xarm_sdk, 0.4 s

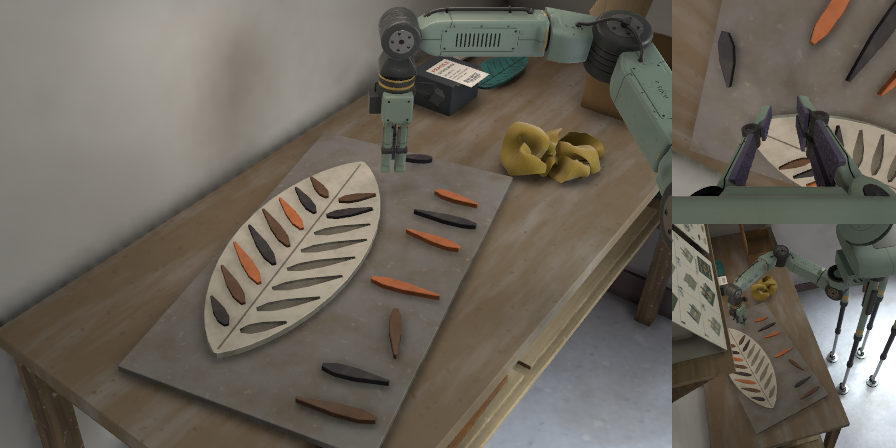R 786 12 75, 0 1 -100, -72 70 0, 32. Base. Camera -6 1050 917, 53 -59 -61, -74 -67 1
arm.set_servo_cartesian([786.3, 12.3, 74.7, 179.9, 0.5, -134.2])
arm.set_gripper_position(224)
base.move(0.0, 0.0, 0.0)

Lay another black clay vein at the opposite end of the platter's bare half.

arm.set_servo_cartesian([792.0, -76.6, 70.7, 180.2, 0.3, -141.7])
base.move(-0.1, 0.0, 0.0)
